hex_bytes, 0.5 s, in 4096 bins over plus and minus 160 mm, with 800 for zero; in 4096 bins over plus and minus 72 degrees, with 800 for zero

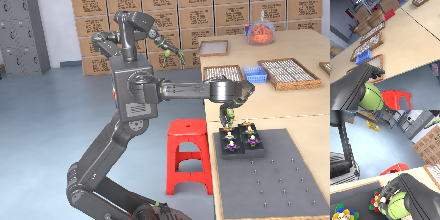R 229 742 1714, -1 100 0, -59 0 80, 11, tips 15 34 124, 22 60 126, 4 60 125, -13 55 122, -27 57 110. L 1 561 2231, 0 100 0, -98 0 -21, 96, tips 15 12 123, 21 -106 124, 4 -106 125, -13 -107 122, -28 -104 102. Base. Camera 815, -3 35 94, 100 9 0

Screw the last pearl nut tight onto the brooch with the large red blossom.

80B80380180280175DBE38077C18017FA8437FC80684280280087D7FF7FF8758018008047FF800800800000800800800800800800800800800800800800800800800800800800
